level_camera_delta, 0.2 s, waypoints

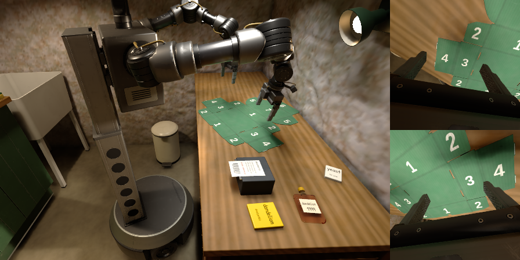R 319 476 856, -16 97 17, 20 20 -96, 110. L 189 436 1198, -3 100 5, 43 5 -90, 110. Base. Camera 598, -1 56 83, 100 2 0

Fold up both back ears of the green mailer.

R523486482489487489500 L500500499 B500500500
